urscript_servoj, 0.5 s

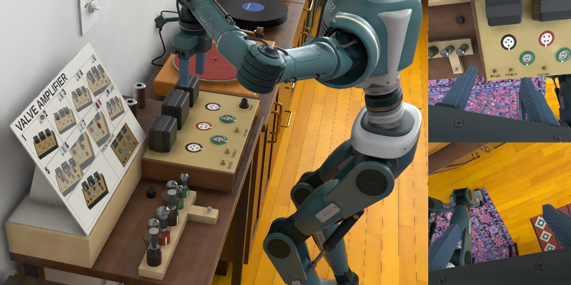R joints 50 117 -33 131 -64 93 -157, 244 -409 1072, 0 0 -100, 0 -100 0, 110. L joints 128 71 -112 112 107 -99 33, 385 339 1069, 0 0 -100, -13 -99 0, 59. Torso joints 382. Base. Camera -240 1680 1848, 32 -77 -55, -91 -41 4
servoj([0.8672, 2.0383, -0.5748, 2.2782, -1.1206, 1.6292, -2.7368]) # right
rq_move(0) # right
servoj([2.2350, 1.2402, -1.9478, 1.9629, 1.8635, -1.7268, 0.5767]) # left
rq_move(117) # left
set_torso([0.382])
set_base([0.000, 0.000, 0.0000])

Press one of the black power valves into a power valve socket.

servoj([0.8670, 2.0384, -0.5754, 2.2789, -1.1220, 1.6285, -2.7363]) # right
servoj([2.1921, 1.5484, -1.9961, 1.9667, 1.6573, -1.7504, 0.1849]) # left
set_base([0.000, 0.000, 0.0002])
